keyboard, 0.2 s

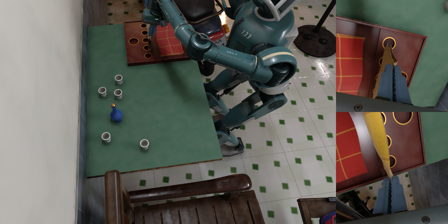R -102 910 1202, -24 97 -3, -96 -24 -13, 2. L -73 909 989, -24 97 -4, -96 -25 -14, 2. Base. Camera 1067, 1 86 51, 100 -1 0

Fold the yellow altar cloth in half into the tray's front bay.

R> d9 f7 w2 j1 L> d9 f8 w2 j1 x2
